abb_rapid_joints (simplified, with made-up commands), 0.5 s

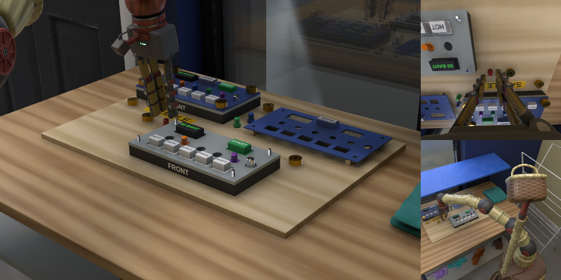R joints -44 43 17 52 -4 60 30, 624 548 60, 14 4 -99, -27 96 0, 25. Torso joints 51. Base. Camera -6 -603 589, 49 76 -42, 83 -55 -3
MoveAbsJ [-44.0,43.2,17.5,51.7,-4.4,60.1,30.4], v10, fine, tool0;
g_MoveTo 25.2;
Set_torso [51.3];
Set_base [0.0,0.0,0.0];

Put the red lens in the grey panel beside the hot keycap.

MoveAbsJ [-43.8,44.2,18.0,51.6,-4.5,58.7,30.4], v40, fine, tool0;
